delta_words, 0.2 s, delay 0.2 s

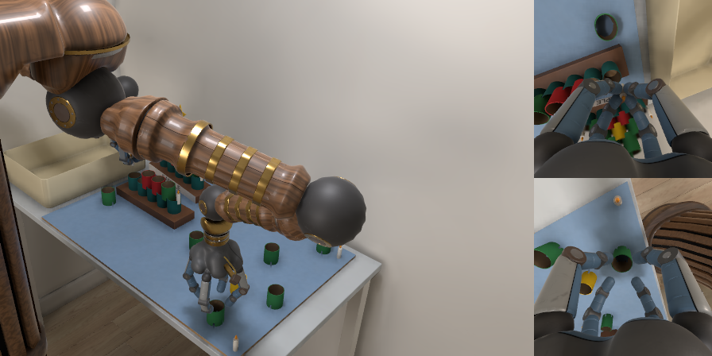R -67 929 987, 0 100 0, -96 0 30, 55, tips 0 -37 179, 37 0 179, 0 38 179, -37 0 179. L -400 863 1565, -4 96 27, -98 -10 18, 9, tips 0 15 178, 15 0 177, 0 -14 177, -14 0 177. Base. Camera 1021, 3 50 86, 100 -7 0

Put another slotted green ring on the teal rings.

R right 0 open 1t500501500i499500500m500500500r501500500 L left 10 down 13 away 6 tipaway 0 close 9t500497498i497500499m500503498r503500499 B500500500
